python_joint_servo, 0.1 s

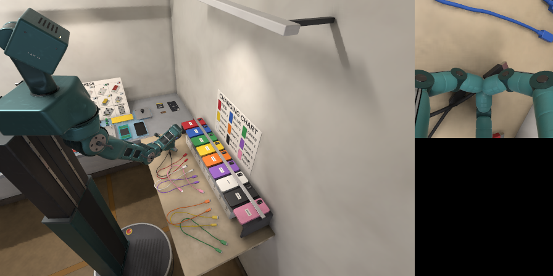R joints -59 32 57 33 -100 28, 267 484 22, 3 46 -89, 90 37 22, 0, tips 0 -9 136, 5 3 134, -9 5 137. Torso joints 767. Base. Camera 445 -524 1016, 5 74 -67, 100 -4 3
arm.servo_j([-1.030, 0.560, 1.000, 0.572, -1.754, 0.492])
arm.gripper.move(0.000)
arm.move_thumb(0.000, -0.009, 0.136)
arm.move_index(0.005, 0.003, 0.134)
arm.move_middle(-0.009, 0.005, 0.137)
torso.move(0.767)
base.move(0.000, 0.000, 0.000)

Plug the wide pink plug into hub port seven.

arm.servo_j([-0.999, 0.536, 1.049, 0.591, -1.702, 0.621])
arm.move_thumb(0.000, 0.002, 0.129)
arm.move_index(-0.006, -0.003, 0.125)
arm.move_middle(0.005, -0.003, 0.124)
